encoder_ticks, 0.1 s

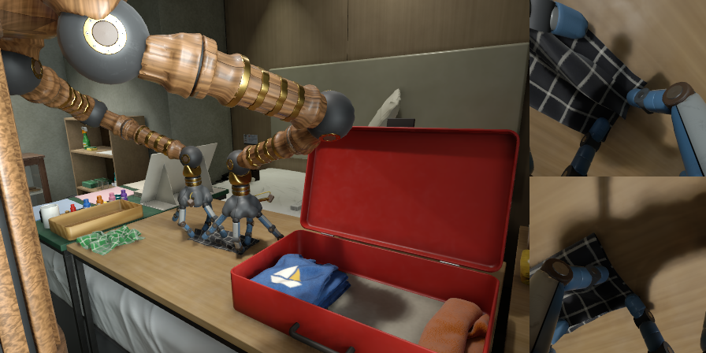R joints 27 74 -114 101 68 -70 -121, 579 -25 19, 1 0 -100, -92 -39 -1, 37, tips 0 -30 179, 146 0 157, 0 27 178, -146 0 158. L joints 49 77 -119 109 66 -68 68, 570 207 19, 0 0 -100, -100 1 0, 40, tips 0 30 179, 146 0 158, 0 -30 179, -146 0 158. Torso joints 397. Base. Camera -184 -768 502, 75 63 -23, 64 -77 -4
2355,2893,747,3200,2821,1251,671,37,0,-30,179,146,0,157,0,27,178,-146,0,158,2607,2921,694,3292,2798,1273,2818,40,0,30,179,146,0,158,0,-30,179,-146,0,158,397,0,0,2048

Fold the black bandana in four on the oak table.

2356,2891,744,3202,2822,1250,672,48,0,-33,180,146,0,157,0,34,181,-145,0,158,2608,2920,692,3294,2797,1272,2819,40,0,30,179,146,0,157,0,-31,179,-146,0,158,396,0,0,2048
